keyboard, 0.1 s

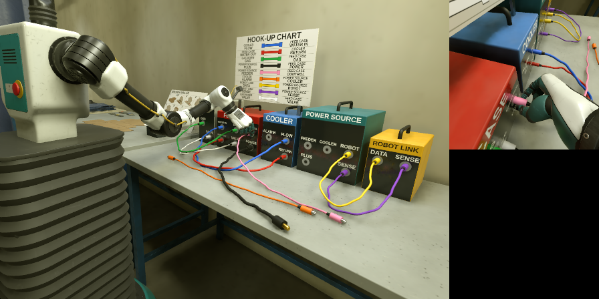R 118 255 1189, 26 81 52, 71 21 -67, 3, tips 12 37 123, 15 66 126, 7 45 63, -10 43 55, -22 42 51. Base. Camera 377, 1 28 96, 100 -3 0

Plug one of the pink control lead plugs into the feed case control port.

> s1 z6 thumb -1 -3 -1 index 0 2 -1
